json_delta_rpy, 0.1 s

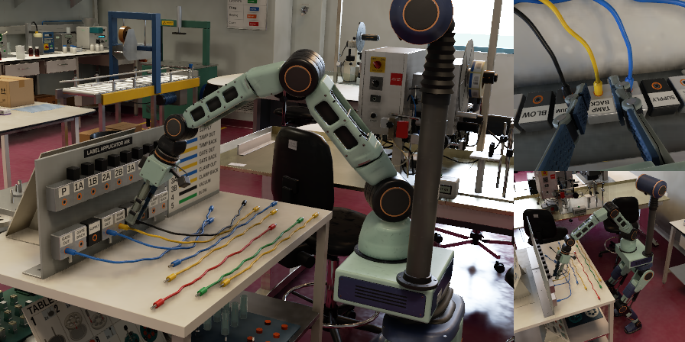R 673 138 110, 46 8 -89, -19 98 -1, 30. Base. Camera -333 1477 678, 42 -87 -26, -89 -45 3

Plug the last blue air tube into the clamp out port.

{"arm": {"position": {"x": -12.9, "y": -1.2, "z": 1.7}, "rotation": {"roll": -0.2, "pitch": 0.2, "yaw": 6.0}}}
